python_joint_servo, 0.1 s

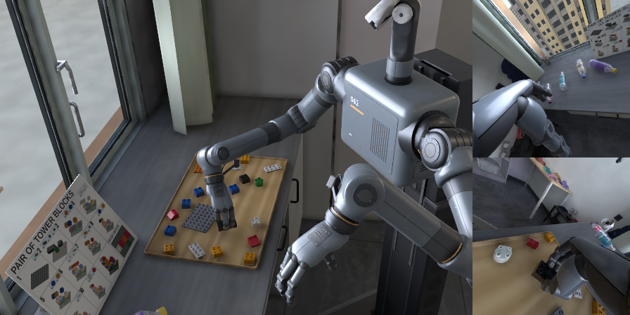R joints 0 39 -7 101 73 -79 -71, 451 -287 58, 2 1 -100, 16 99 1, 25, tips 17 25 123, 25 67 124, 6 67 125, -14 42 57. L joints 17 62 7 131 58 -97 36, 511 326 424, 0 0 -100, -100 0 0, 96, tips 17 13 122, 29 -106 123, 6 -107 125, -18 -107 121. Torso joints 735. Base. Camera 899 954 1240, -31 -76 -58, -91 42 -7
right.servo_j([-0.009, 0.674, -0.127, 1.757, 1.282, -1.383, -1.243])
right.gripper.move(0.025)
right.move_thumb(0.017, 0.025, 0.123)
right.move_index(0.025, 0.067, 0.124)
right.move_middle(0.006, 0.067, 0.125)
right.move_ring(-0.014, 0.042, 0.057)
left.servo_j([0.291, 1.074, 0.127, 2.284, 1.010, -1.696, 0.633])
left.gripper.move(0.096)
left.move_thumb(0.017, 0.013, 0.122)
left.move_index(0.029, -0.106, 0.123)
left.move_middle(0.006, -0.107, 0.125)
left.move_ring(-0.018, -0.107, 0.121)
torso.move(0.735)
base.move(0.000, 0.000, 0.000)

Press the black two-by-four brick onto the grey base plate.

right.servo_j([-0.068, 0.656, -0.087, 1.803, 1.221, -1.305, -1.110])
right.gripper.move(0.010)
right.move_thumb(0.021, 0.059, 0.110)
right.move_index(0.024, 0.049, 0.119)
right.move_middle(0.006, 0.049, 0.117)
right.move_ring(-0.013, 0.042, 0.057)
